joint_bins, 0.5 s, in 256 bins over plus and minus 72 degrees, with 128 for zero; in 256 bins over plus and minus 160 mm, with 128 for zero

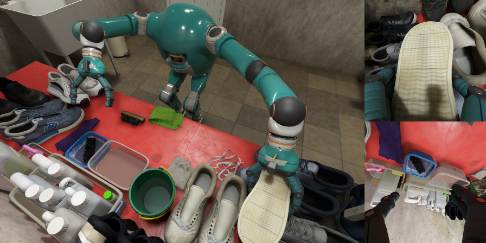R joints 132 50 -62 84 66 -75 -53, 728 -19 200, 67 24 -70, -42 90 -10, 105, tips 0 -62 145, 12 61 147, -12 60 147. L joints 107 77 -33 42 -118 74 -119, 741 616 126, 56 22 -80, -15 -92 -36, 78, tips 0 49 145, 12 -50 147, -12 -42 147. Torso joints 205. Camera 955 469 611, -55 -30 -78, -46 89 -2

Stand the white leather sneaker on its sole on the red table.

128 128 128 128 128 128 128 215 128 128 128 128 128 128 128 128 128 134 130 127 130 127 134 129 114 128 124 127 128 133 127 128 133 127 128
